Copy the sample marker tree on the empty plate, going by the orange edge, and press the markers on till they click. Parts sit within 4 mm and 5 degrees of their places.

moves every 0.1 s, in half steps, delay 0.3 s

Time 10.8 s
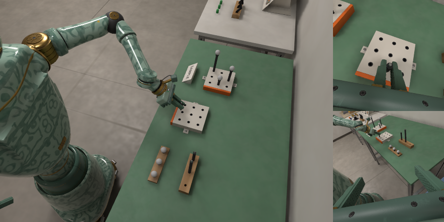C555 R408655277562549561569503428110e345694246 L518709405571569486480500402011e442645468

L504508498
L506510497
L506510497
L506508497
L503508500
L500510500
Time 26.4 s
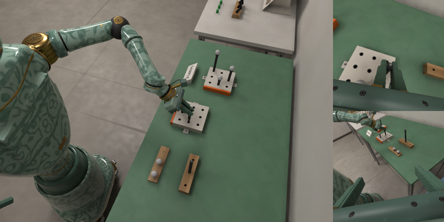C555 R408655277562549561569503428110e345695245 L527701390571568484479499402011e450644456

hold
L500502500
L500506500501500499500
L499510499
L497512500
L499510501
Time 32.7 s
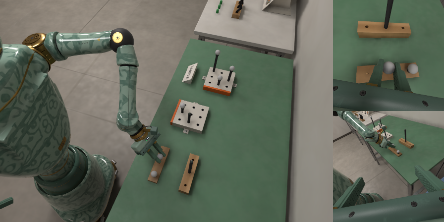C555 R408655277562549562569503428110e346695245 L497711346559571462446500416022e457631425

L548466598503478500500
L550464600503476500500
L550466597500476500500
L547468591500478500500e480498558
L544470586501480499500e480504555
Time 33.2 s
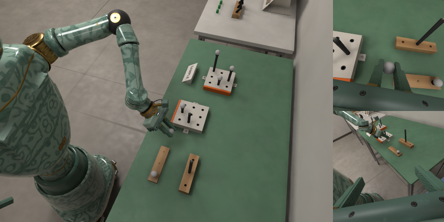C555 R408655277562549562569503428110e346695245 L509702371565571475464500407022e453625443

L531476567501486499500
L520484543500490500500
L511492521
hold
L500498500
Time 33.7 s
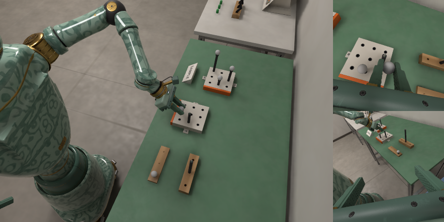C555 R408655277562549561569503428110e346695245 L518695391568571485479500402022e448625455

hold
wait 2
L514500497
L531502493
L538508488
L534512490
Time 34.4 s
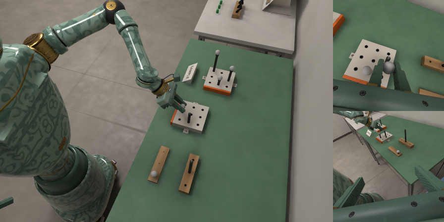C555 R408655277562549561569503428110e346695245 L520695392569571486480500402022e448625455

L521514495
L508516500
L501514499
L499512499
L500506500
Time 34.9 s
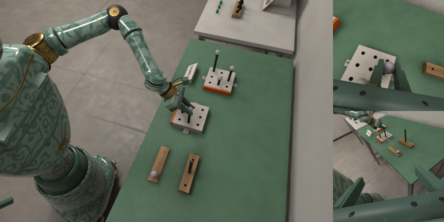C555 R408655277562549561569503428110e346695245 L527698390568571486480500402022e451628450

hold
L499500501
hold
hold
L500508500e501498496
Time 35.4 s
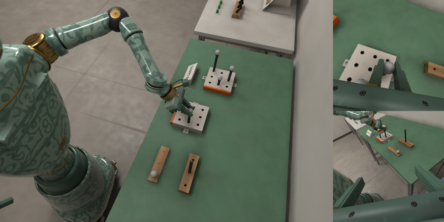C555 R408655277562549561569503428110e346695245 L527700390569571485479500402022e451630450

L500514500
L500520500502500504500
L501524501
hold
hold
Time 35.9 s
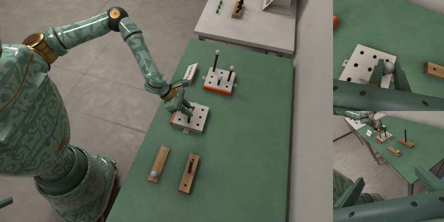C555 R408655277562549561569503428110e346695245 L527700389569571485479500402022e452629449

L500514503500498503500
L497506503499498501500
L499502501
L499500501500500500512
hold
hold
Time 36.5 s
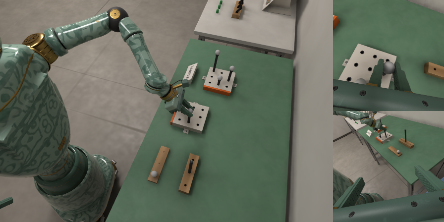C555 R408655277562549561569503428110e346695245 L527700390569571486480500402022e451629450

L500498500
L497496500
L487486502
L475472504500500500506
L457456499500502500500
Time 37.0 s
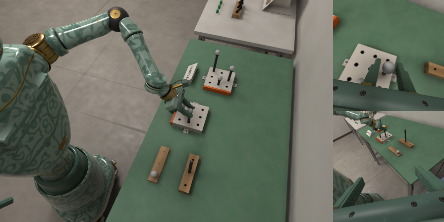C555 R408655277562549561569503428110e346695245 L527700390569571486480500402034e451629450

L444448487500504500500e482458519
L441452457499512499500e490464499
L447462430500516497500e502472477
L462476411500518497500e514484455
L477488401499518499497e520492440
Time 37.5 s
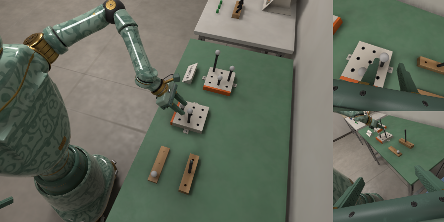C555 R408655277562549561569503428110e345694246 L516689386569570482476499403040e448621453

L487498396499518499500e524502430
L497502397500518497500e521508427
L505506396498520496500e519518431
L509512398497520497500e518528430
L514516407497516497500e514528431
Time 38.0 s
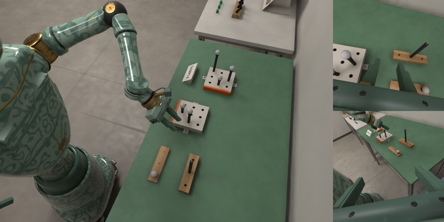C555 R408655277562549561569503428110e346694245 L511687360567569472461500408037e453620438

L516518420497514497500
L514514440499510499500
L511508461499506499500
L505502483
hold
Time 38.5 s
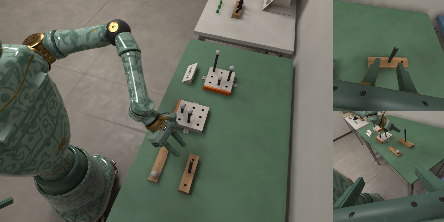C555 R408655277562549561569503428110e346694245 L515691338563568462449500414037e457627421

hold
L499500501
L501500499
L511504494500502500500
L523508486500502500491
L533518481
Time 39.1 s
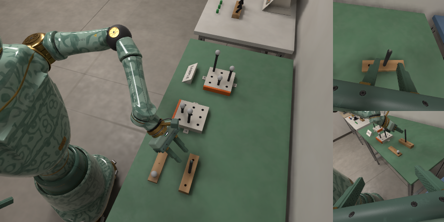C555 R408655277562549561569503428110e346695245 L516691335563567461448500415037e457628419

L534524480501500499496
L527524482
L518518486499500499500
L511512494
L506504497
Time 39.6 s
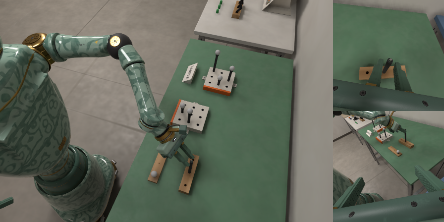C555 R408655277562549561569503428110e346695245 L523696331563567461447501415024e457634412

hold
L500500500
L500500500500500500476
hold
hold
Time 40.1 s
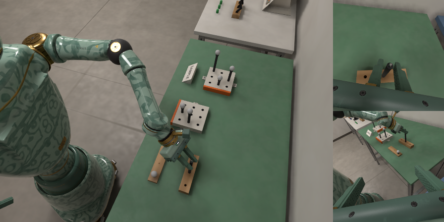C555 R408655277562549561569503428110e346695245 L525698330563567460447500415024e457636410

hold
L499496501
L499484501
L500466503
L502452510e498462509
L505448521500498500500
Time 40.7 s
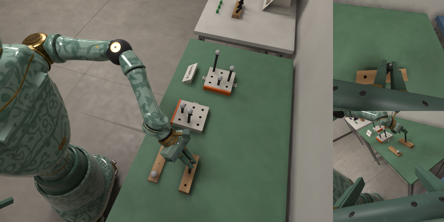C555 R408655277562549561569503428110e346695245 L525697330563567460447500415010e457636410

L515462552500492500500
L524480584501484501500
L529492602501482501500
L530496603500482500500
L527498603500482500500e494488563
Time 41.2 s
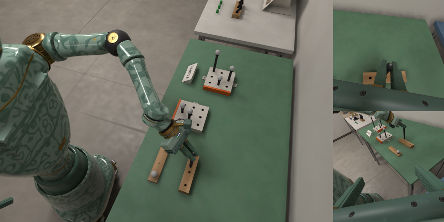C555 R408655277562549562569503428110e345695245 L527687338565567463450500413010e457628418

L527498603500482500500
L529496602501482499500
L527498603500482500500
L529498605500482500500
L529498605501484501500e487498550
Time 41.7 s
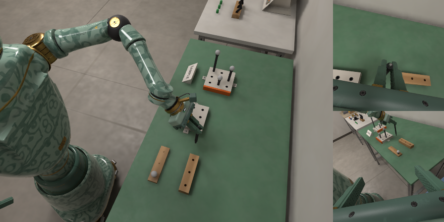C555 R408655277562549562569503428110e346695245 L534686365570567474465500406010e455626435

L529498602503484500500e486494542
L527498601501482499500e485500543
L526506596500482500500e488506537
L522514585500484500500
L514522553500486500500
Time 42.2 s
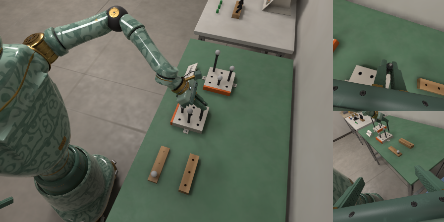C555 R408655277562549561569503428110e346695245 L541686392573567485480500402010e451626448

L505526524500490500500
L502516507
L499506501
hold
hold
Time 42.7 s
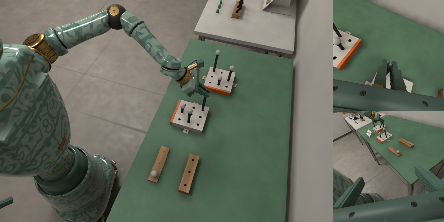C555 R408655277562549561569503428110e346695245 L545691407574567494491500400010e450629452

hold
L501504499
L501508499
L500510497
L499510499
L500510500
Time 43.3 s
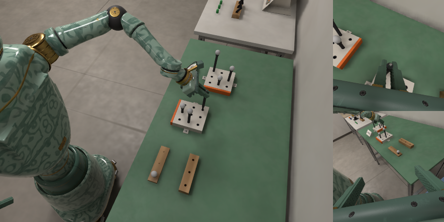C555 R408655277562549561569503428110e346695245 L545692407574567494491500400010e451630451

L500510500
L500512500
L500510500
L500510500
L499510499
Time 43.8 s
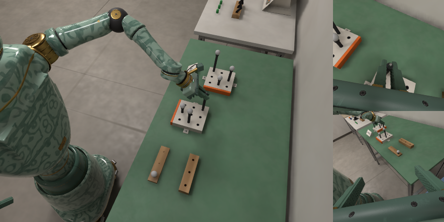C555 R408655277562549561569503428110e346695245 L545695407574567494492500400010e451632451

L499512499
L500510500
hold
hold
hold
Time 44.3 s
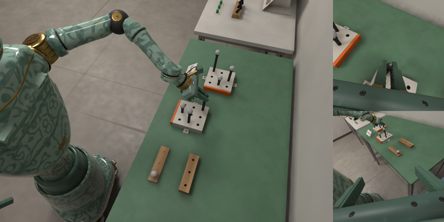C555 R408655277562549561569503428110e346695245 L545698407574567494492500400010e452633451

L500500500
hold
hold
hold
L500500500500500500512
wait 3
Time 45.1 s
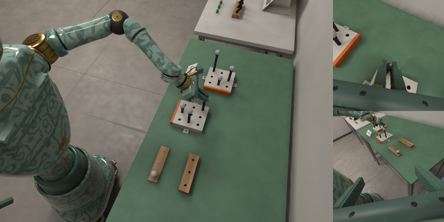C555 R408655277562549561569503428110e346695245 L545698407574567494491500400015e452633451

L496496502
L485486502
L466472504499500499506
L445454507
L431446502500506500500
L425460481501518501500
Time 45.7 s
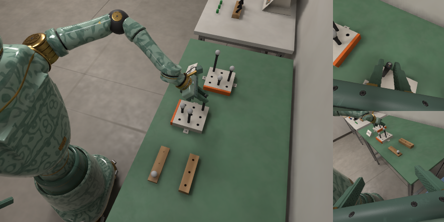C555 R408655277562549561569503428110e346695245 L543696407574567494491500400024e450631454

L427486455501526501504e481478524
L432510432501526501500
L435524417500522503500
L438534411500520503500
L442534409499520501500e522510464
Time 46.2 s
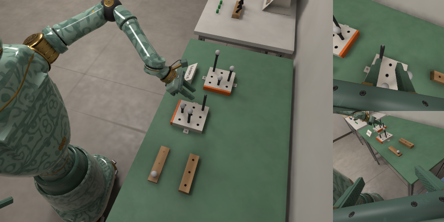C555 R408655277562549561569503428110e345694246 L525688401573567484479500402032e444625462

L442534409500522500500
L443534411501522501504
L442534409500522503500
L442534409499524501500e522518449
L442534409499524501500
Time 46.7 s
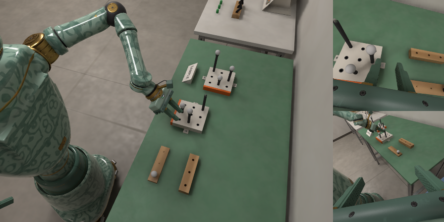C555 R408655277562549561569503428110e346695245 L510697377568568472461501408032e450629452

L442534412499522501500
L442534412500522503500e517526437
L442532412500524500504e514524434
L445530415500522500500e511526434
L450528424499520501500e507526442
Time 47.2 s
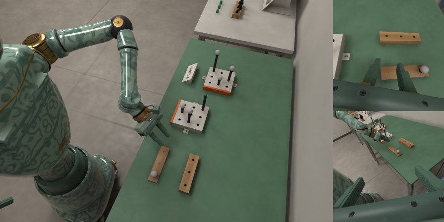C555 R408655277562549561569503428110e346695245 L496706353560569459443500418036e456635437

L462520444499514501500
L477512466500510500500
L488506486
L496502496
hold
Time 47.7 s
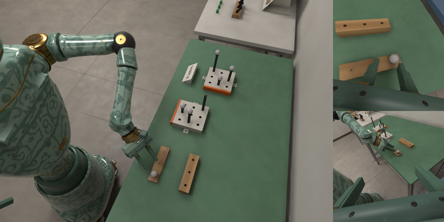C555 R408655277562549561569503428110e346695245 L485713334552569450430500428040e458641423

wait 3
L500498503
hold
L501498501
hold
hold
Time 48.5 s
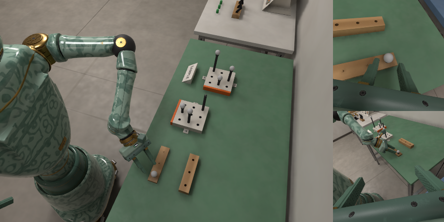C555 R408655277562549561569503428110e346695245 L484714333551569449429500429040e458641423

L500500500
L505508494
L511516485500500500495
L517522478
L520526478499500501493
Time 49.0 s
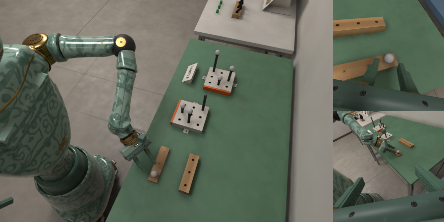C555 R408655277562549561569503428110e346695245 L485715333551569449429500429040e458642423

L518524481
L512518487500500500500
L507508493
L503504497
hold
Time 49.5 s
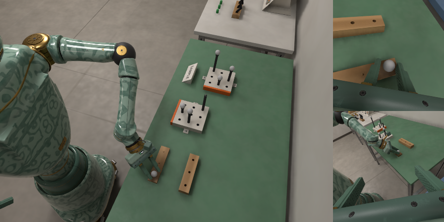C555 R408655277562549561569503428110e346695245 L490721328551569449429500430033e458647418

L500500500
L500500500500500500467
hold
hold
hold
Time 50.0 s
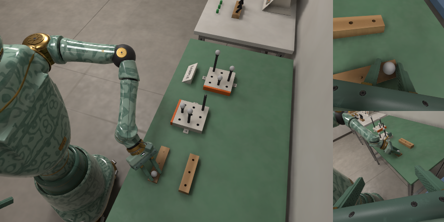C555 R408655277562549561569503428110e346695245 L490721327551570449429500430023e458648417

L499494501
L499480501
L503460506500498500500e502464504
L517444526500492500500e501450520
L531436550500486500500e499442540
L544438570500480500500
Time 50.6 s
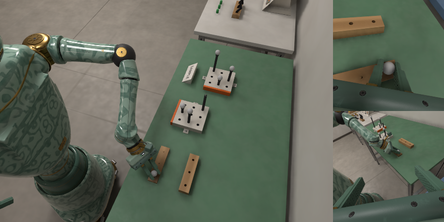C555 R408655277562549561569503428110e346695245 L490719327551569449429500429022e458644418

L553446584500476500500
L558452591501474501500
L558456594503474500500e488462557
L558458594501476499500e486464554
L558462594501476499500e484472553
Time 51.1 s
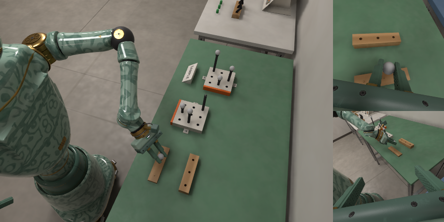C555 R408655277562549562569503428110e345695246 L500704344558569457441499419022e457633432

L558464596500476500500e481474553
L558468596500478500500
L558470596500478500500
L558470596503476500500
L560472598503474500500e482484535
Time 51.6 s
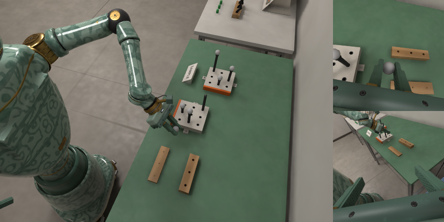C555 R408655277562549561569503428110e346695245 L514693369566569471460499408022e452625446

L558476599501474499500e486490528
L557482595501476499500e486498528
L552486588500478500500e491498519
L539490568500484500500e495500512
L525492544501488499500
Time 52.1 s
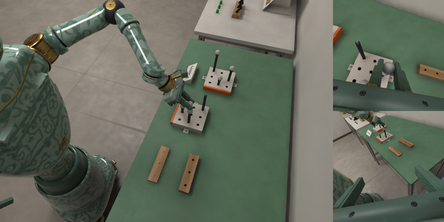C555 R408655277562549561569503428110e346695245 L529686395571569486481500402022e448623455

L512496522
L505498507500498500500
hold
L499498499
hold
